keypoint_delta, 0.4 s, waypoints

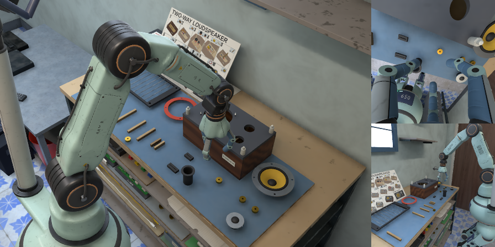R 93 944 857, 1 100 0, 54 0 -84, 61, tips 0 -38 146, 33 19 147, -33 19 146. Base. Camera 1115, 0 70 72, 100 0 0

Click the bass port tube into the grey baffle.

R423542490496500499496501499t500500500i500500500m500500500
